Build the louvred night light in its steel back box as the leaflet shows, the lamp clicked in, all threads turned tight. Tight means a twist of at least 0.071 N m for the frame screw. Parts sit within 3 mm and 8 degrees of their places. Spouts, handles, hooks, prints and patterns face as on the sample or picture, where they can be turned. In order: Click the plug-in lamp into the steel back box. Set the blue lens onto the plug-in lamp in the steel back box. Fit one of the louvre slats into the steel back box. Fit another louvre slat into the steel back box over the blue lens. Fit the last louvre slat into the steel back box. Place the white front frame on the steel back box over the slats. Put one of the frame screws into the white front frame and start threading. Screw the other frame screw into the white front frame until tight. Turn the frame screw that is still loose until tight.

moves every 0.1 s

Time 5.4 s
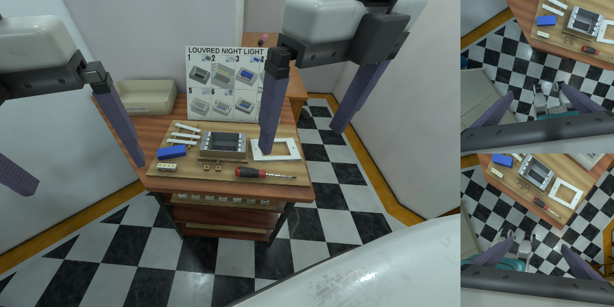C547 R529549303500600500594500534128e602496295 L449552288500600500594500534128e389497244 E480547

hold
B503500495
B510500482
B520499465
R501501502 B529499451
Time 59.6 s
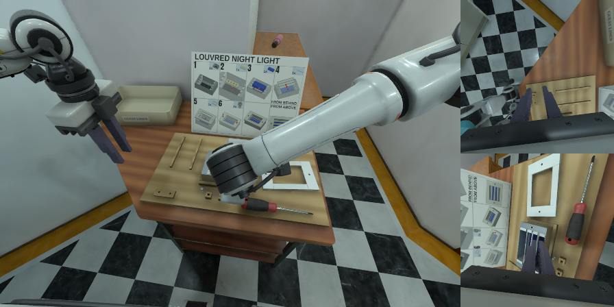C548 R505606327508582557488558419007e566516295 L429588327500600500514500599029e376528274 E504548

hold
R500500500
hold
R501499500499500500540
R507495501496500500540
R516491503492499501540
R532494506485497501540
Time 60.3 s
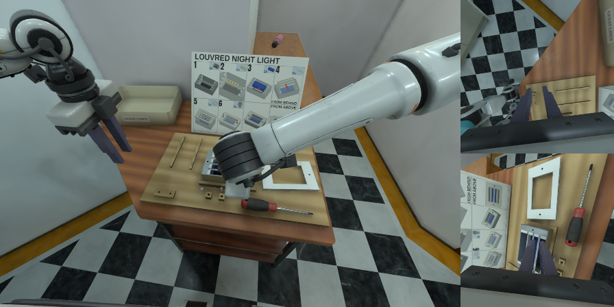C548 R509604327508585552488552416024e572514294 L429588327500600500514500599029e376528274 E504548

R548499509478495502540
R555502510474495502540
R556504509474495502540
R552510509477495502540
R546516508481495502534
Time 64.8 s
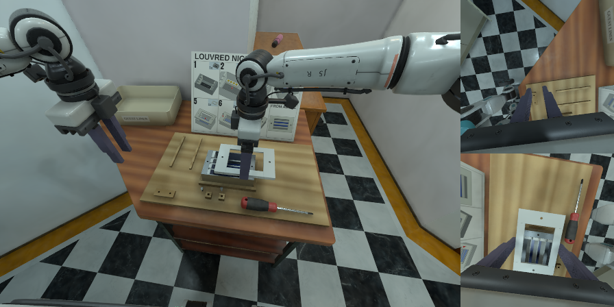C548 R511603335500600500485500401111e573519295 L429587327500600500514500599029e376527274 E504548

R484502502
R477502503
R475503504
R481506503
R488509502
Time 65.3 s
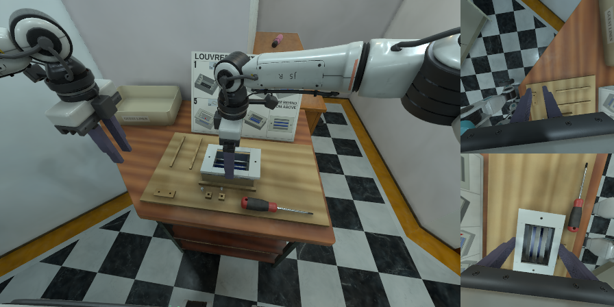C548 R500605336500600500485500401111e563522297 L429587327500600500514500599029e376527274 E504548

R495509501
R499508501
R500507500
R500506500
R500504500
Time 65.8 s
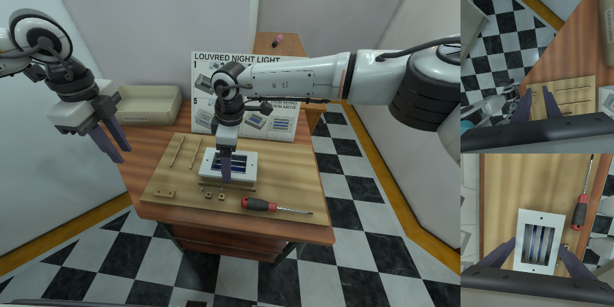C548 R499610337500600500485500401111e561524298 L429587327500600500514500599029e376527274 E504548

hold
hold
R500501500500501500512
hold
hold
hold
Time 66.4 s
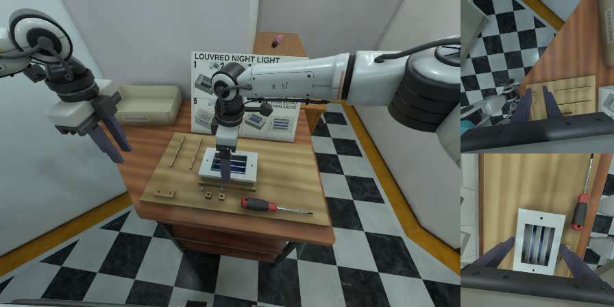C548 R499610337500600500484500401123e561525298 L429587327500600500514500599029e376527274 E504548

hold
hold
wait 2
R503490499 L500500500500500500486
R509480496
R525478490
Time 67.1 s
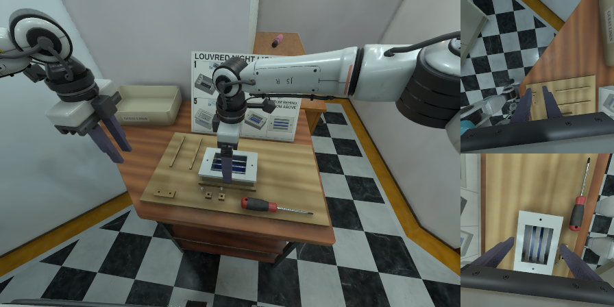C548 R501606336500600500485500401123e564522297 L429587327500600500514500599021e376527274 E504548

R542482483 L501501499500502500500
R551485480 L507503499500511502500
R554487478 L514505498501521504500
R556489477e552486476 L525509497503531507500
R556489477499500499500e550489472 L535513496505537509500
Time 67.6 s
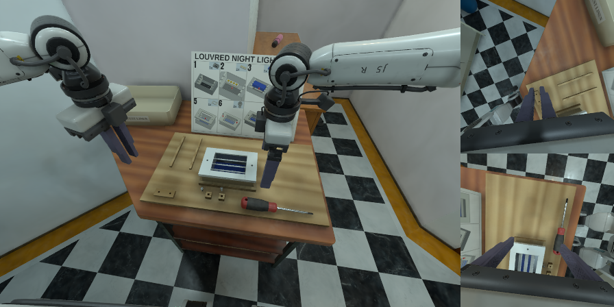C548 R527598325499600501485501401123e592514288 L435590326495600503543500590015e379527279 E504548

R555488477e548495469 L544516496507540509500
R556489478e547498465 L549518496509541509500
R556488478e544499461 L552518496511540508500
R556489477 L553517496512540506500
R554490477 L550516496511540504500
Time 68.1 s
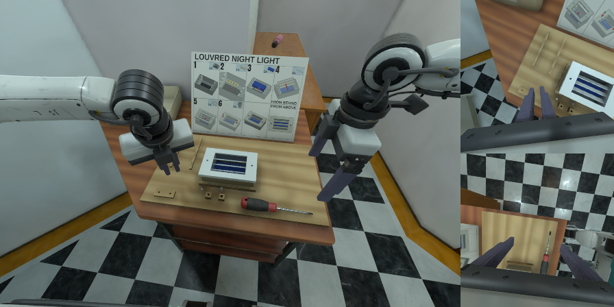C548 R557591312499600501485501401123e617513267 L462599323489595528594500534015e395528293 E504548

R550490479 L544514496510539502500e517505511
R538492485 L533509497508529500500e510502506
R525494490 L521506498505517499500
R513498495 L510504499502507499500
hold
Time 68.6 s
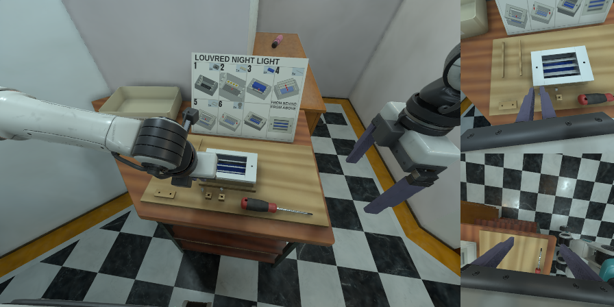C548 R575588305499600500485500401123e628518251 L478605322504591542599501489015e401531297 E504548

R501500500
hold
hold
hold
L500509501500503500500
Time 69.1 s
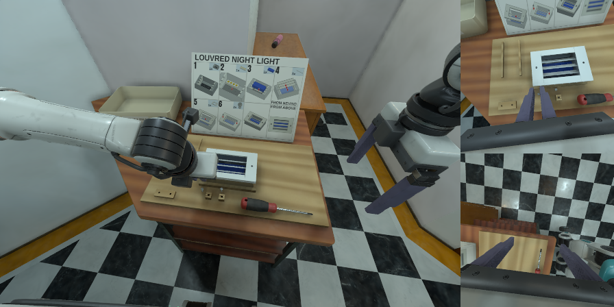C548 R575588305500600500485500401123e628518251 L478605322505591542599500489015e401531297 E504548

L501520501500506500500
L500526500500505500500
L500526500500503500500
L500520500
L500513500
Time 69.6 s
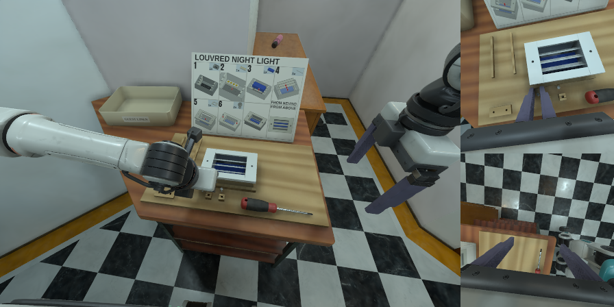C548 R575588305500600500485500401123e628518251 L478618322507591541598500482015e401537297 E504548

hold
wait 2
L500500500
L500500500500500500485
hold
hold
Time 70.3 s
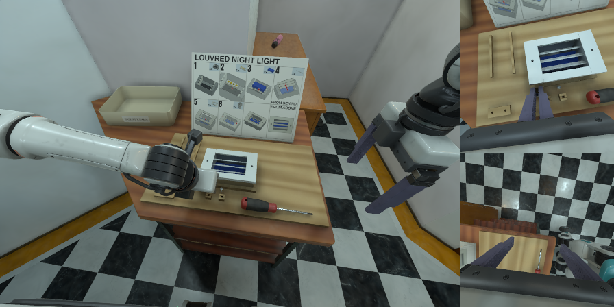C548 R575588305500600500485500401123e628518251 L478618322507591541598500482008e401538297 E504548

hold
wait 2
L500492500
L500483500
L500472500
L500465500500497500500
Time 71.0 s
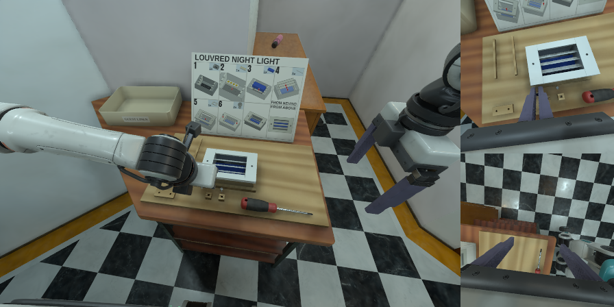C548 R575588305500600500485500401123e628518251 L478611322507591542598500482008e400534297 E504548

L498469501500485500500
L496479502500471500500e523486511
L496489503500457500500
L495497503500448500500
L495500503500444501500e544500515
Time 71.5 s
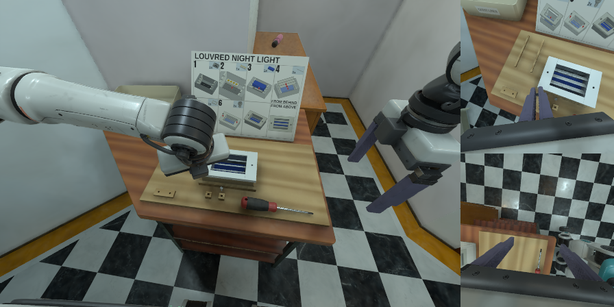C548 R575587305500600500485500401123e628517251 L476600323482591538590500543008e414528303 E504548

L495501503500443501500e541488510
L497501503500443500500e536480505
L498500503501443499500e528484502
L499500504501443499500e521492501
L501500504501444500500e517498501
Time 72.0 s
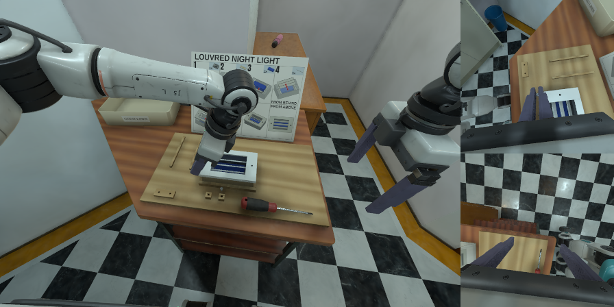C548 R575588305500600500485500401123e628517251 L475601325458591501503501600008e432522306 E504548

L503500505501444500500e510503501
L505500506501443500500
L505501507500443500500
L506501508500444500500
L507500509501443500500
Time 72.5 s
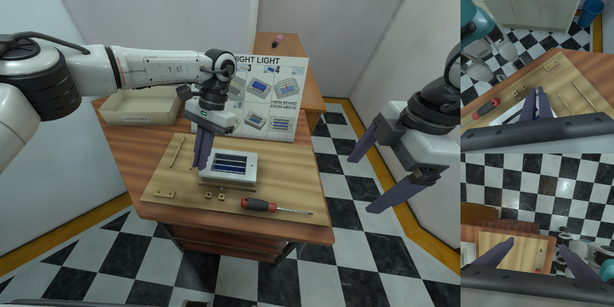C548 R575588305500600500485500401123e628517251 L477601328479590463413500550008e434527306 E504548

L508500509501443500500
L507500510500443500500
L507501511500443500500
L508501512500443500500
L507500512500443500500
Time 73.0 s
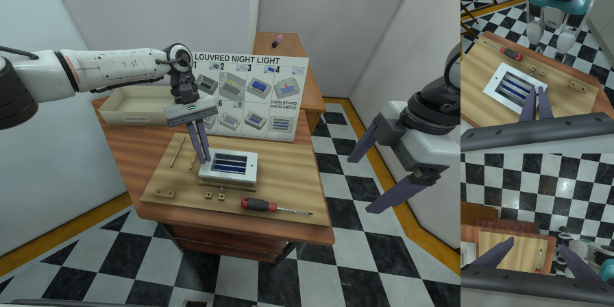C548 R575588305500600500485500401123e628518251 L482601334523591465416500446008e415529303 E504548

L505499512500443500500
L504499511500446500500
L502500508500460500500
L501500505500476500500
L501500503499489500500
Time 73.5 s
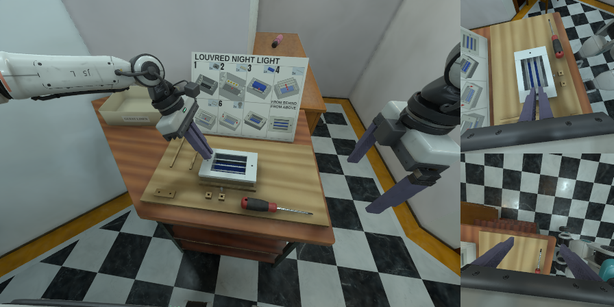C548 R575588305500600500485500401123e628518251 L483601339541591494483501401008e399524295 E504548

hold
hold
hold
L500504500
L500508501
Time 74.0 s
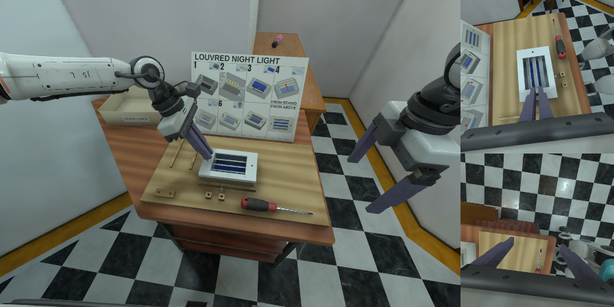C548 R575588305500600500485500401123e628517251 L483602339541591494486500401008e399524296 E504548

L500508501
L500506500
L500505500
L500505500
L499505500
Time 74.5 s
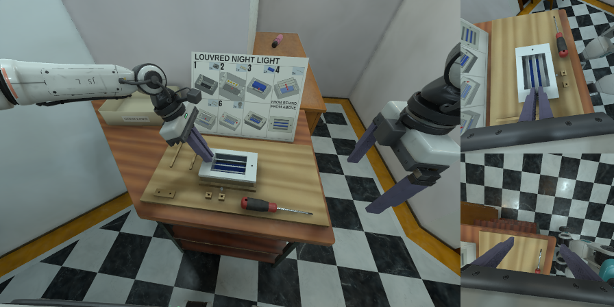C548 R575588305500600500485500401123e628517251 L484606339542591493485499401008e400526296 E504548

L500504500
L500502501502499500500
L500502501
hold
hold
L500500500500500500500
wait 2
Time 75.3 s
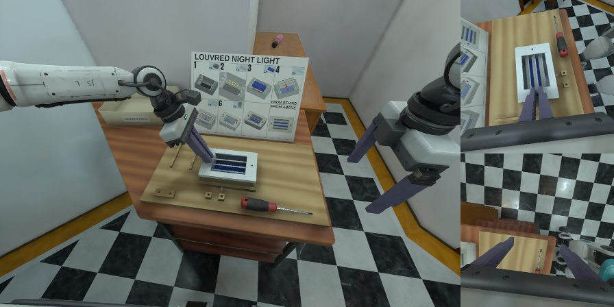C548 R575588305500600500485500401123e628518251 L483606339542591495486500401008e399526296 E504548

hold
L500500500500500500510
L500500500500500500506
hold
hold
L500501501500498501500
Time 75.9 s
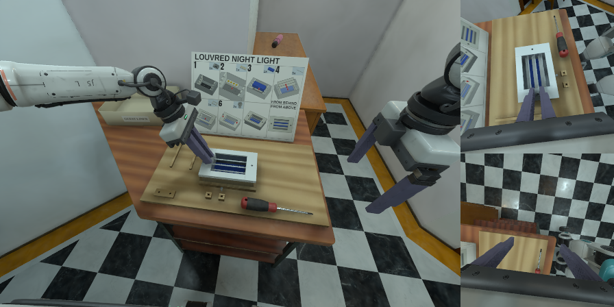C548 R575588305500600500485500401123e628518251 L483606339542591495487500401014e399526296 E504548

L499502501501494505500
L498502501501490510500
L498501501500486515500
L497501501499483519500
L496501500498482520500
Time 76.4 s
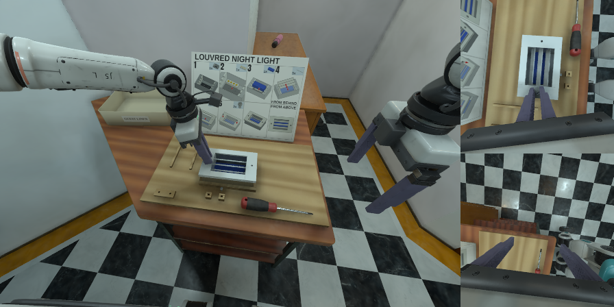C548 R575588305500600500485500401123e628517251 L482607339518598502511500401014e408518299 E504548

L496501500497484518500
L497500500497489513500
L499501499498494508500
L499503499499497504500
L500504500
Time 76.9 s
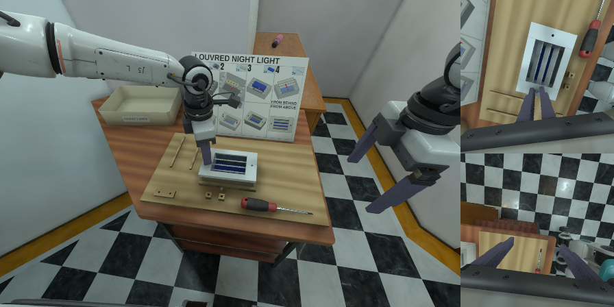C548 R575588305500600500485500401123e628517251 L481608339500600500526500404014e422513302 E504548

hold
hold
L500500500500501500486
L500498500500503500500
L500497500500508499500
L501498500500516499500
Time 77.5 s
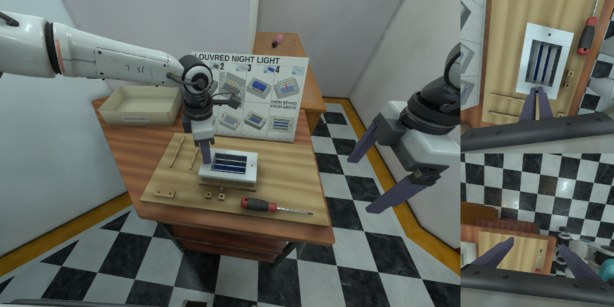C548 R575588305500600500485500401123e628517251 L481607339500600500517500402008e421514302 E504548

L500499500500533500500
L500499500500549500500
L500499500500555500500
L500499500500556500500
L500499500500557499500e498505501
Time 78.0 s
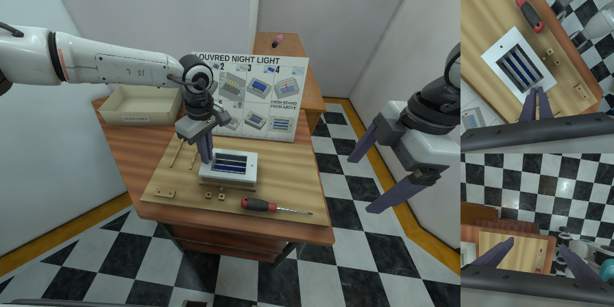C548 R575588305500600500485500401123e628517251 L481607339500600500431499428008e420518302 E504548

L500499500500557499500
L500499500501557500500
L500499500501557500500
L500500500500556499500
L500500500500556499500
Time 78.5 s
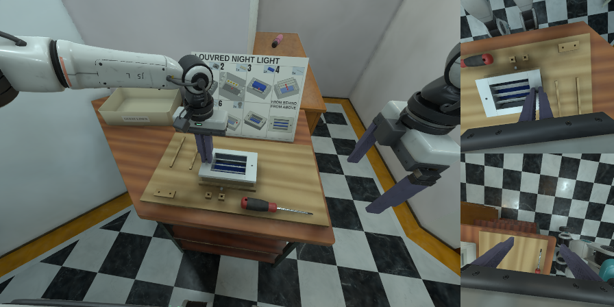C548 R575588305500600500485500401123e628517251 L481607339500600500404500527008e418521303 E504548

L500499500500557500500
L500498500500557500500e499502500
L499499500500557500500
L499499500500556499500
L499499501500556499500
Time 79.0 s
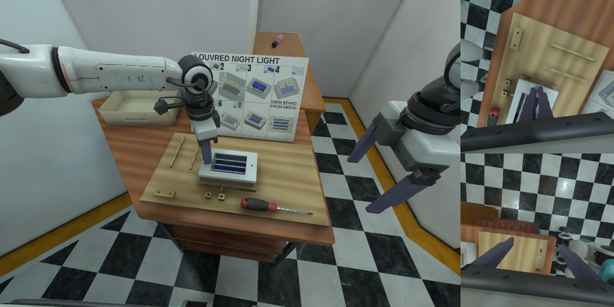C548 R575588305500600500485500401123e628518251 L481607339500600500478500598008e417524303 E504548

L499499501500557500500
L499499501501557500500e499501500
L499499500501556500500
L499499500500556500500
L499499500500557500500
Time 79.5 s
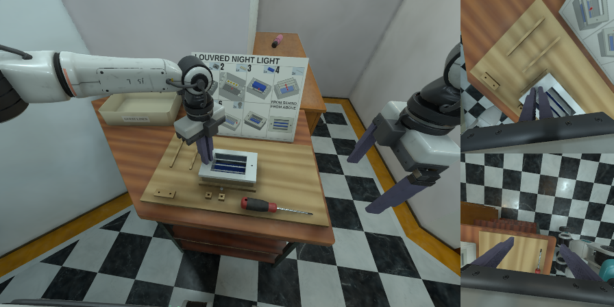C548 R575588305500600500485500401123e628518251 L481608339500600500575500566008e417526303 E504548

L499499501500557500500
L499498500501557500500
L499498500501557500500e500499500
L500499501500557500500
L500499501500557500500
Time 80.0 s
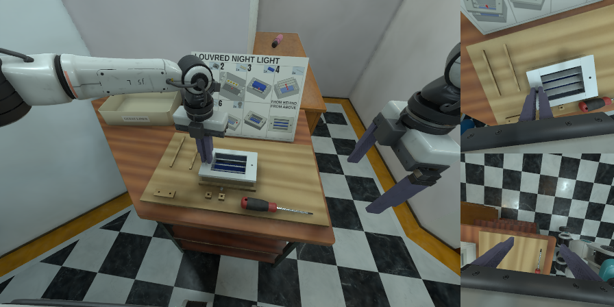C548 R575588305500600500485500401123e628517251 L481607339500600500594500465008e416528303 E504548

L500498500500554500500
L500499500501540500500
L500499500500524499500
L500499500500511499500
hold
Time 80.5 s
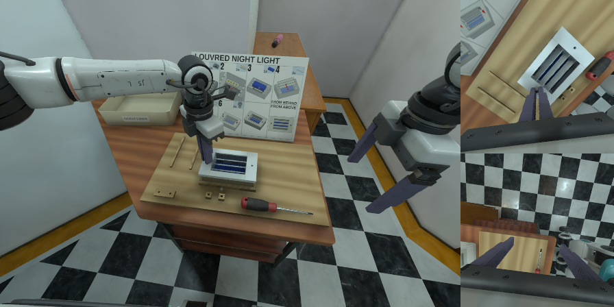C548 R575588305500600500485500401123e628517251 L481607339500600500563500422008e416529303 E504548

hold
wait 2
L500498500500500500510
L500498500500500500507
hold
hold
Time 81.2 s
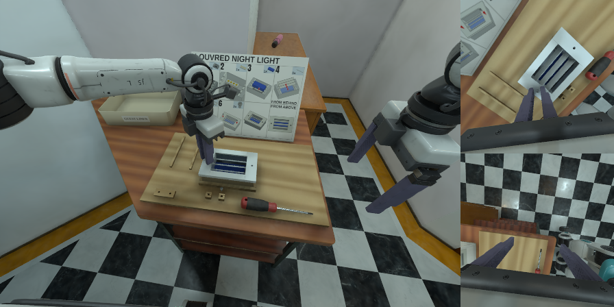C548 R575588305500600500485500401123e628517251 L481607339500600500563500422018e416529303 E504548

hold
L500501500
hold
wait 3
L500497500
L500494499500499500500
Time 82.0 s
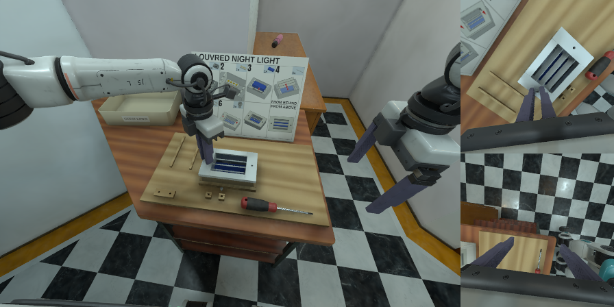C548 R575588305500600500485500401123e628517251 L481607339500600500563500422015e416529303 E504548

L503493494500492500500
L507495487500483500500
L513498478500475500500e502494500
L516500472500469500500e506492501
L517501469500467500500
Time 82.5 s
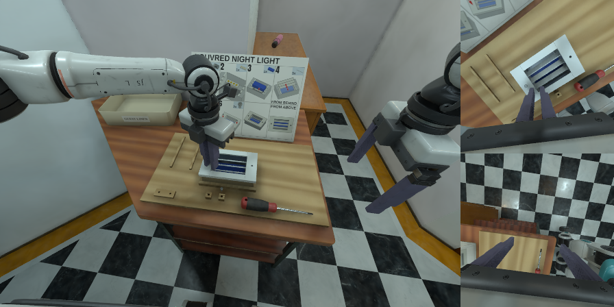C548 R575588305500600500485500401123e628518251 L486605330500600500586500450015e417526303 E504548

L517501469500468500500
L514500476499476500500
L509500484499485500500
L505501491
hold
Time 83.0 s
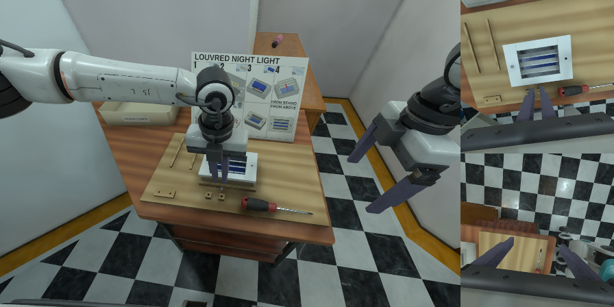C548 R575588305500600500485500401123e628518251 L492605319499600500599501485015e420525304 E504548

L500500500
hold
hold
hold
L500503499495499500500
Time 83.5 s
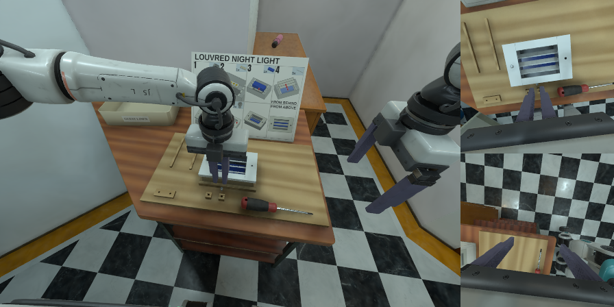C548 R575588305500600500485500401123e628518251 L492605319500600499599500485015e420525304 E504548

L500508498491499501500
L500517498490500501500
L500524498491501501500
L500523499495500501500
L499518500
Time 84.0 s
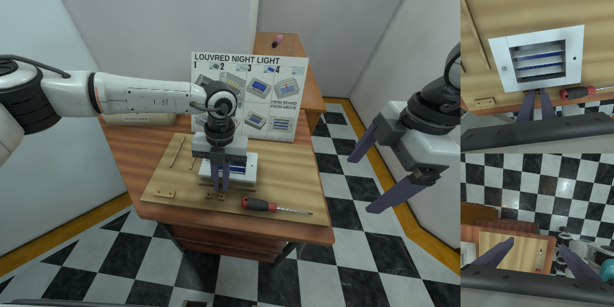C548 R575588305500600500485500401123e628518251 L492615318498599484599500486015e424532305 E504548

L500513500500500500500
L500508500
L500504500
hold
hold
L500500500500500500485
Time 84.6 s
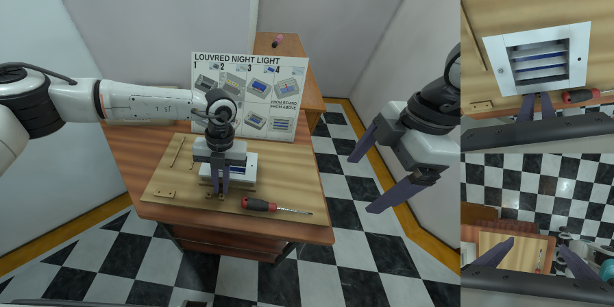C548 R575588305500600500485500401123e628518251 L492618318498599484599500486015e424535306 E504548

hold
hold
hold
hold
hold
L500492500
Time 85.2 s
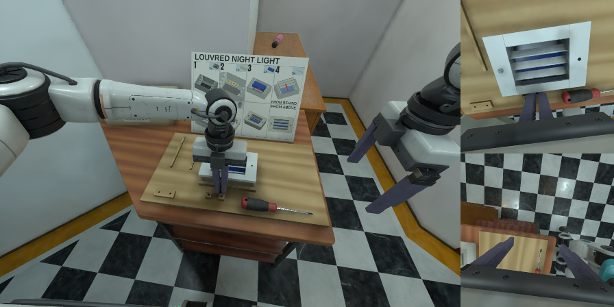C548 R575588305500600500485500401123e628518251 L492618318498599484599500486008e424535306 E504548

L500483500
L500472500
L500465500500498500500e497480498
L501469501500486500500e494481497
L503478501500472500500e493487497
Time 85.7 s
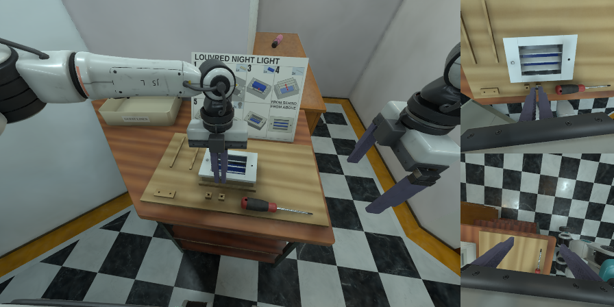C548 R575588305500600500485500401123e628518251 L493603318500599485600500501008e422527305 E504548

L505489502499459500500e492492497
L508497504499449500500e491495497
L509500506500445500500e492494497
L510500507500445500500e494492497
L511500508500445500500
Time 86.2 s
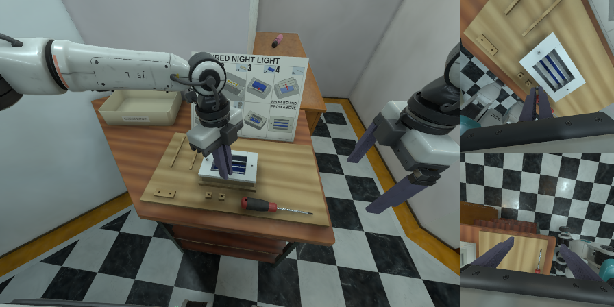C548 R575588305500600500485500401123e628517251 L497601321513599491556500583008e419522303 E504548

L512501509500445500500
L512501510500445500500
L512500510500444500500
L512500510500444500500e515485500
L512500511501444500500e520483500
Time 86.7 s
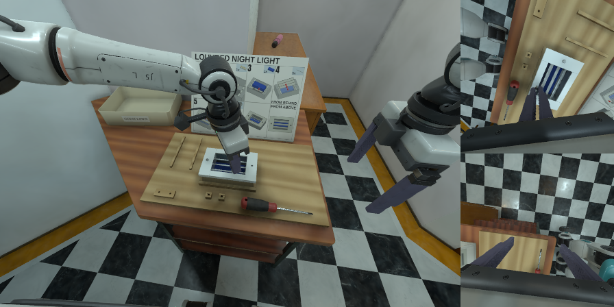C548 R575588305500600500485500401123e628518251 L504602326514599507456500590008e423517303 E504548

L511500511500444500500e524485500
L511500510500444500500
L510500509500445500500
L509500509501445500500
L509500508501444500500
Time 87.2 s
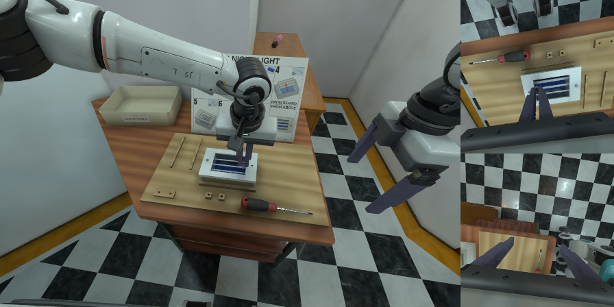C548 R575588305500600500485500401123e628518251 L510602332501599516400500506008e439511303 E504548

L508501506500444500500
L507501505500445500500
L506500504500445500500e530500495
L506500503500445500500
L505500502501448500500
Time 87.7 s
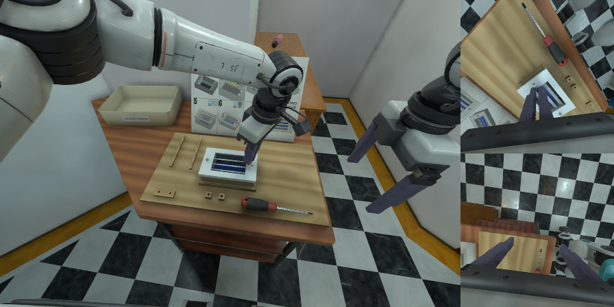C548 R575587305500600500485500401123e628517251 L513601334487599508445500416008e455511301 E504548

L503500501501461500500
L502500501500477500500
L501500501500490500500
L500500500500497500500
L500500500
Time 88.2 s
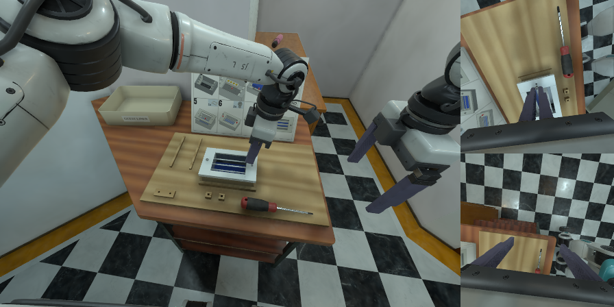C548 R575587305500600500485500401123e628517251 L514601334484599504474500403008e460512300 E504548

L500500500
L500501500
L500504500
L500508500
L500508501
L500506501
